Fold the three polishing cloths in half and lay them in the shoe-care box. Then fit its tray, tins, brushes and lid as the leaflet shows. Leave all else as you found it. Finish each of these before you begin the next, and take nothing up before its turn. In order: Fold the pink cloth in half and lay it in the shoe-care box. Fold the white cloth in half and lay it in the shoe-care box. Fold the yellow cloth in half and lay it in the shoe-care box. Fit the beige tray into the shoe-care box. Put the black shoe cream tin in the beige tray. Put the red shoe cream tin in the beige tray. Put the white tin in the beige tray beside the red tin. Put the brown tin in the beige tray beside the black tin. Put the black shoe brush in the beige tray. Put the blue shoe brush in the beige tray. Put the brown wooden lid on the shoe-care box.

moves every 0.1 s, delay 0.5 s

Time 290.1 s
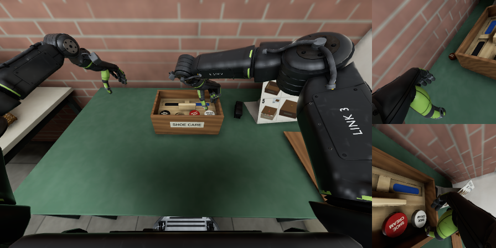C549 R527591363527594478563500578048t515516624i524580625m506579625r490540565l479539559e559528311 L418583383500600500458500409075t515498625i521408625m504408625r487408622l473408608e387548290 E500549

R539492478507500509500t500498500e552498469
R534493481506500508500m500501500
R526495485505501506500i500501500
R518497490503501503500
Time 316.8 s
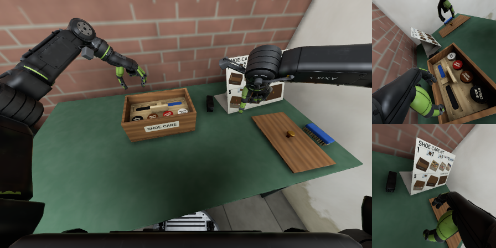C549 R558581346501600500564499577065t515507624i524587625m506587625r490540566l479539560e606521287 L442577376500600500405500467059t515491624i523416625m507416625r490460566l479461560e400547301 E500549

B500501554
B500500542
B500500526
hold
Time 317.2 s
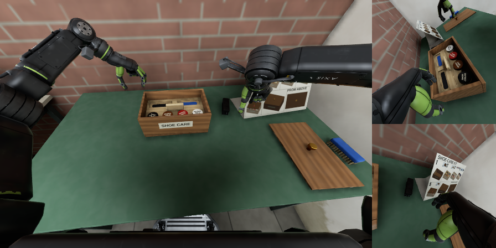C549 R558581346501600500564499577065t515507624i524587625m506587625r490540566l479539560e606521287 L442577376500600500406500467059t515491624i523416625m507416625r490460566l479461560e400547301 E500549

hold
hold
hold
hold
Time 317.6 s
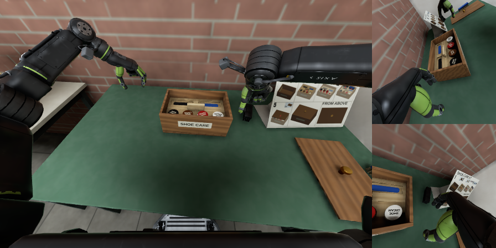C549 R558581346501600500564499577065t515507624i524587625m506587625r490540566l479539560e607521287 L442577376500600500406500467059t515491624i523416625m507416625r490460566l479461560e400547301 E500549

hold
Rt500498500i500502500m500498500
Rt500493501i497508501m499481493
Rt500487500i494514500m499464475
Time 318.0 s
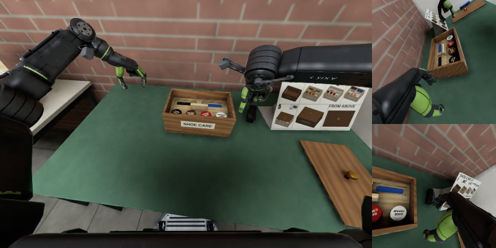C549 R558581346501600500564499577065t515507624i524587625m506587625r490540566l479539560e606521287 L442577376500600500406500467059t515491624i523416625m507416625r490460566l479461560e400547301 E500549

Rt500485499i494514499m500463458
Rt500488498i498510498m499477460
Ri498506498m500492479
Ri497502499m501498493
Rm501500496
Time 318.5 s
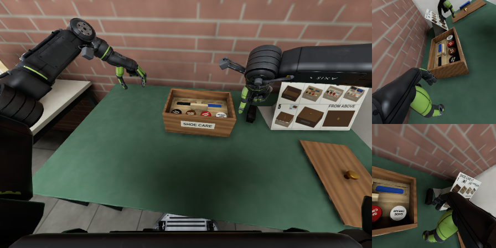C549 R558581346501600500564499577067t515502625i522593626m506574621r490540566l479539560e606521287 L442577376500600500406500467059t515491624i523416625m507416625r490460566l479461560e400547301 E500549

Rt500501500i498499500
R502499502501503500500i499499500m500500497
R505500505501507500500t500503501i500498501
R509501508502511499500
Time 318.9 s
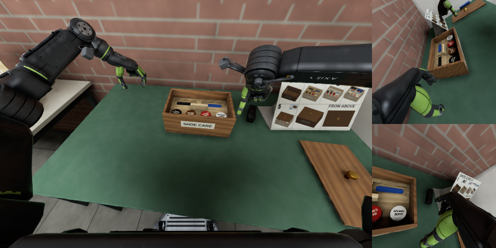C549 R558581346501600500564499577072t515488623i518606624m506544579r490540566l479539560e606521287 L442577376500600500406500467059t515491624i523416625m507416625r490460566l479461560e400547301 E500549

R511501511503514499500t500504501i500496501
R512501513503516499500
R512501513503517499500t500504501i500496501
R512501513503516500500t500502500
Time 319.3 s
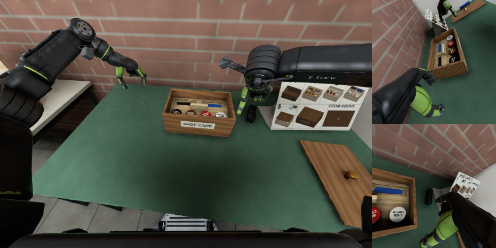C549 R559581347501600501566499575070t515489623i515604624m506544575r490540566l479539560e606521287 L442577376500600500406500467059t515491624i523416625m507416625r490460566l479461560e400547301 E500549

R512501513504516500500t500504500i500497500
R512502512503516499500t500504501i500496501
R512502512503516499500t500502500i500499500
R512501513503517499500t500504500i500497500
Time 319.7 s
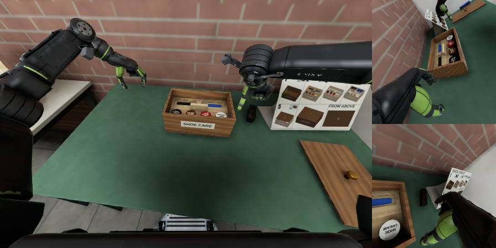C549 R564582352503600503581496559064t515493624i515600625m506544574r490540566l479539560e603522290 L442577376500600500406500467059t515491624i523416625m507416625r490460566l479461560e400547301 E500549

R512501513503517499500t500500499i500500499
R511501513504516499500t500503500i500497500
R511502513504516499500t500503500
R512501513503516499500t500503500
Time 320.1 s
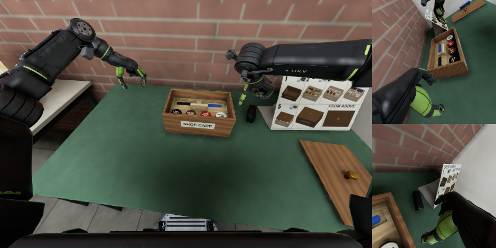C549 R569583358505600507593493537058t515497625i515596626m506544574r490540566l479539560e599523294 L442577376500600500406500467059t515491624i523416625m507416625r490460566l479461560e400547301 E500549

R512501513503516499500t500503500i500498500
R512503513503516499500t500507500i500492500m500500498r500500498l500500498
R513506513503515499500t499504500i499497500m500500499r499500500l501500500
R514511513503514500500i500497500m500500501r500500501l500500501
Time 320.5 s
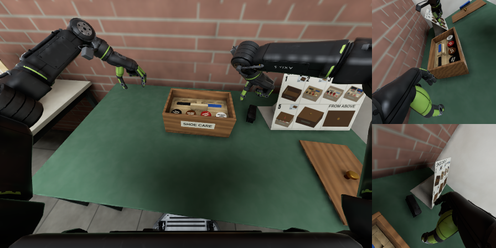C549 R574584365508599510599491513054t515500624i516594626m506544574r490540566l479539560e594525298 L442577376500600500406500467059t515491624i523416625m507416625r490460566l479461560e400547301 E500549

R516518513503512500500t500502500m500500501r500500501l500500501
R518526513503510499500t500501500i500501500
R520532513502509499500t501503500i500499500
R519532512502509500500t500508500i500494500m500500498r500500498l500500498
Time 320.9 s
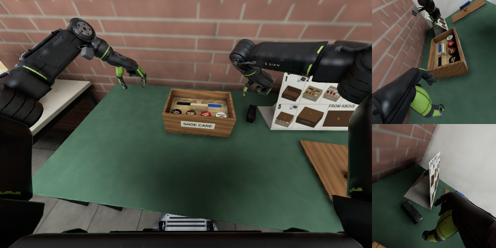C549 R580585371512599511599490488045t515506625i516588626m506544573r490540565l479539559e588528303 L442577376500600500406500467059t515491624i523416625m507416625r490460566l479461560e400547301 E500549

R517529511502508500500t500501500i500498500m500500501r500499500l501500500
R513523508502505499500t500501500m500500501r500499500
R509516505501503499500t500496500i500501500m500500501r500500501l500500501
R505507502501502500500
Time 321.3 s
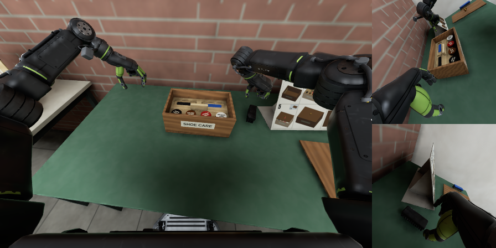C549 R587595377514598512595490471043t515507625i515588626m506544574r490540566l479539560e583535307 L442577376500600500406500467059t515491624i523416625m507416625r490460566l479461560e400547301 E500549

hold
hold
R500499498
hold
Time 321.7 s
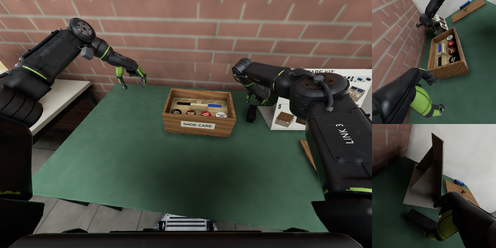C549 R594607381516598512592490461039t515511625i515586626m506544575r490540566l479539559e577546311 L442577376500600500406500467059t515491624i523416625m507416625r490460566l479461560e400547301 E500549

hold
R499499498
hold
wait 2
R501505498t500501500i500501500
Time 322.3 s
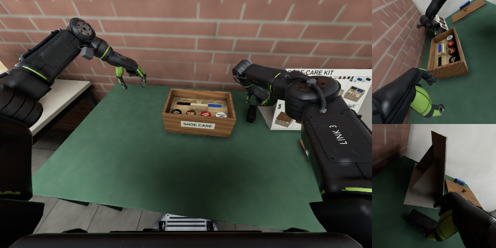C549 R594608382516598513591490460041t515508625i515585626m506544574r490540566l478539560e575548312 L442577376500600500406500467059t515491624i523416625m507416625r490460566l479461560e400547301 E500549

R502511498t500507500i500495500m500500498r500500498l501500499
R503517499t500503500i500499500m500500499r500500499l501500500
R503520499t500509499i500492499m500500498r500500498l500500498
R503522499t500501500i500499500m500500501r500500501l500500501
R502521499t500508499i500492499m500500499r500501499l500500499
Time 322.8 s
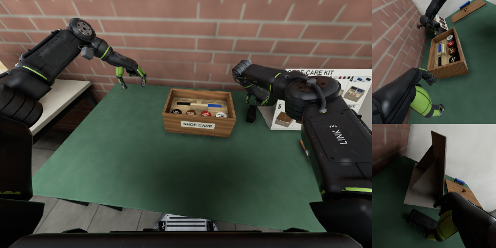C549 R594608382516598513591490460041t515508625i515585626m506544574r490540566l478539560e575548312 L442577376500600500406500467059t515491624i523416625m507416625r490460566l479461560e400547301 E500549

R502516498t500497500i500502500m500500501r500500501l500500501
R501509498m500500501r500500501
R501503498
Rt500497500
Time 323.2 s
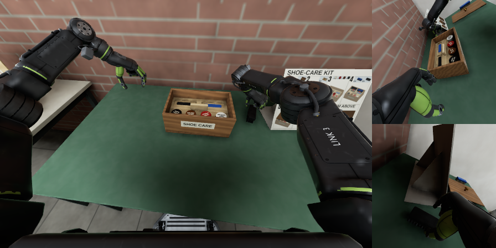C549 R595615382516598512591490460034t515513624i515582626m506544573r490540565l479539559e574553312 L442577376500600500406500467059t515491624i523416625m507416625r490460566l479461560e400547301 E500549

hold
Rt500505500i500495500
hold
Ri500495500
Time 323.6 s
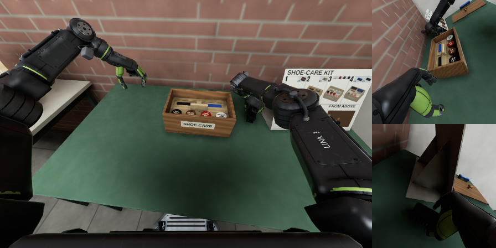C549 R596622382516598513591490460032t515515624i515580625m506544574r490540566l479539559e572558313 L442577376500600500406500467059t515491624i523416625m507416625r490460566l479461560e400547301 E500549

Rt500504500i500495500
Rt500503500i500495500
Rt500503500i500495500
Rt500503500i500501500
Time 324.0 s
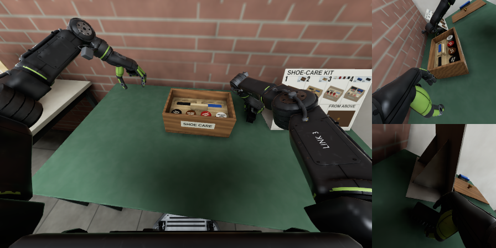C549 R596623382516598513591490460031t515515624i515579626m506544574r490540566l478539559e572558313 L442577376500600500406500467059t515491624i523416625m507416625r490460566l479461560e400547301 E500549

Rt500504500
Rt500507499i500491498m500500499r500500499
Rt501515497i502481496m500500497r500500497l501500497
Rt502521494i503475493
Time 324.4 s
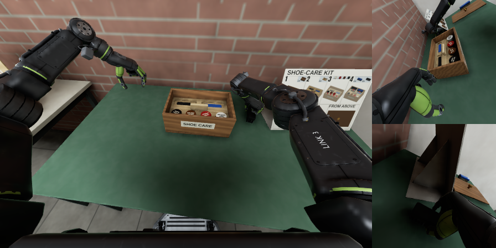C549 R596623382516598513591490460024t515519624i515573626m506544574r490540566l478539559e572558313 L442577376500600500406500467059t515491624i523416625m507416625r490460566l479461560e400547301 E500549

Ri503477494m500500497r500500497
Rt502523494i503477494m500500497r500500497l501500498
Rm500500497r500500497l500500498
Rm500500497r500500497l500500498
R500497498m500500497r500500497l500500498
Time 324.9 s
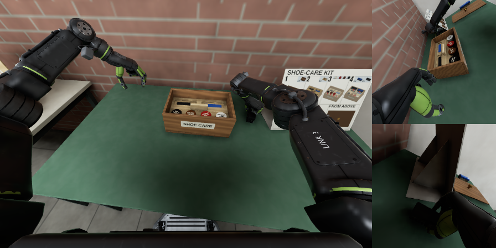C549 R596623382516598513591490460021t515522624i515572625m506544572r490540564l479539558e572558313 L442577376500600500406500467059t515491624i523416625m507416625r490460566l479461560e400547301 E500549

R499488498
R497477498m500500497r500501498l500501498
R495465499
R493457499500499500500
R490454497500497500500m500501498r499501499l500501499
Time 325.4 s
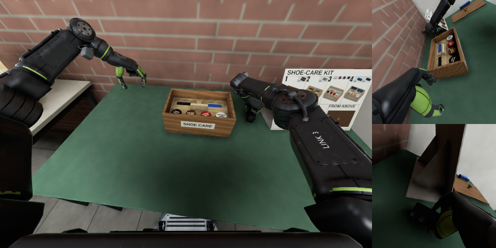C549 R596623382516598513591490460020t515522624i516571625m506544568r490540560l479539555e572558313 L442577376500600500406500467059t515491624i523416625m507416625r490460566l479461560e400547301 E500549

R487455496500496500500
R485456496500494500500
R483458496499493500500r500501499l500501499
R482463495499491500500
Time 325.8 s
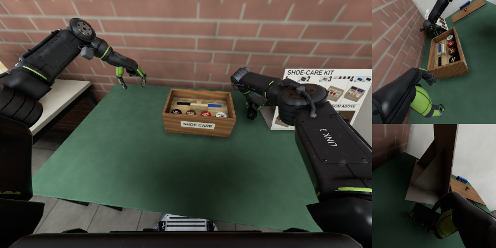C549 R595614382516598513591490460020t515522624i516571626m506544565r491540558l479540553e574552312 L442577376500600500406500467059t515491624i523416625m507416625r490460566l479461560e400547301 E500549

R481469496500490500500e500479495
R480479497500488500500e500482495
R477488498500486500500
R476495499500485500500
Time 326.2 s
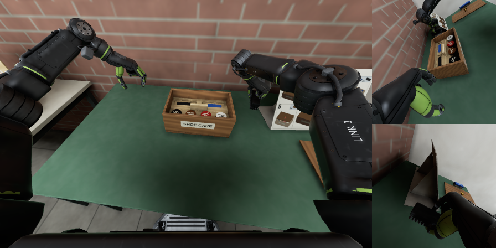C549 R589595382515598514593490466021t515522624i516571626m506545563r490541557l478541552e577540310 L442577376500600500406500467059t515491624i523416625m507416625r490460566l479461560e400547301 E500549

R475498499500484500500
R475499500499483501500
R475498500500483501500
R476498499500484500500
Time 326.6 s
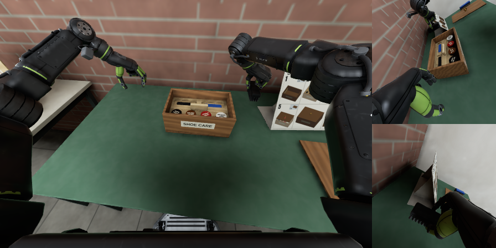C549 R581583381513598516598490480021t515522624i516571626m506545563r490542556l478542551e578530308 L442577376500600500406500467059t515491624i523416625m507416625r490460566l479461560e400547301 E500549

R476499499500484500500
R475499499500483500500
R475498500500483500500
R475498500500484501500
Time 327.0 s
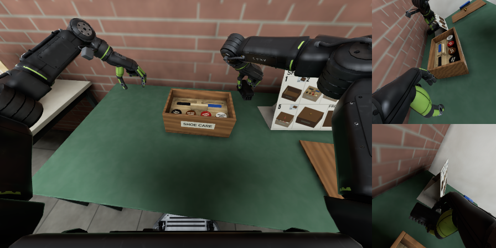C549 R569582381509598518599490504021t515522624i516571626m506545563r490542556l478542551e579527306 L442577376500600500406500467059t515491624i523416625m507416625r490460566l479461560e400547301 E500549

R475499499500484501500
R475499499500484500500
R475499500500483500500
R475499500500483500500
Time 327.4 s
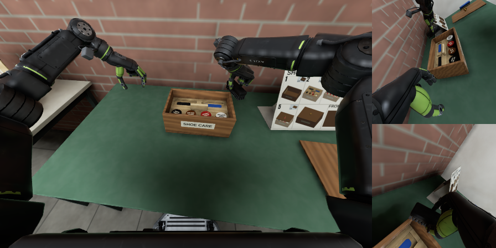C549 R558581382505598520595489528021t515522624i516571626m506545563r490542556l478542551e579525306 L442577376500600500406500467059t515491624i523416625m507416625r490460566l479461560e400547301 E500549

R475499500500484500500
R474499501500484501500t503523494r500501499
R473500502500484501500
R473500502500484500500
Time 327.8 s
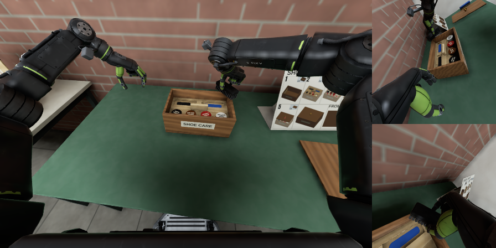C549 R547581382500598520586490550021t515522624i516571626m506545563r490542556l478542551e579524305 L442577376500600500406500467059t515491624i523416625m507416625r490460566l479461560e400547301 E500549

R473500502500483500500
R472500502500483500500
R472500502500484501500
R472501502500484501500
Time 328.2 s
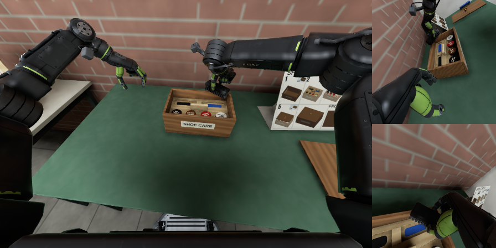C549 R536581383495598519571490570021t515522624i516571626m506545563r490542556l478542551e578524306 L442577376500600500406500467059t515491624i523416625m507416625r490460566l479461560e400547301 E500549

R472501502500484500500
R471500502500483500500
R472500502500484501500
R474503502500486501500
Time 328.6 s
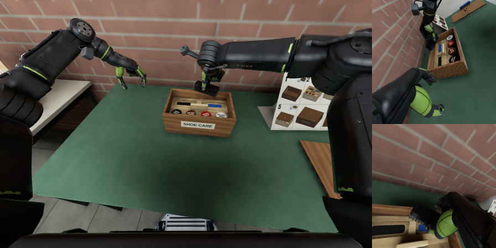C549 R523582384491598517551490585021t516522624i516571626m506545563r490543555l478542551e575526307 L442577376500600500406500467059t515491624i523416625m507416625r490460566l479461560e400547301 E500549

R478505502501488500500
R484508501501491500500
R490510500500495501500
R496506499500498501500
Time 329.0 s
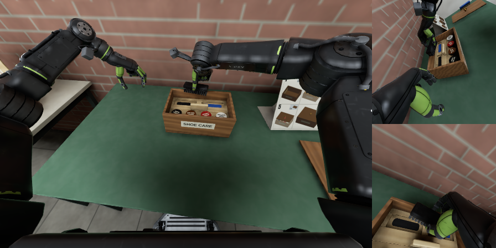C549 R510583386487598514529490595021t516522624i516571626m506545563r490543555l478542551e571528309 L442577376500600500406500467059t515491624i523416625m507416625r490460566l479461560e400547301 E500549

hold
hold
hold
hold
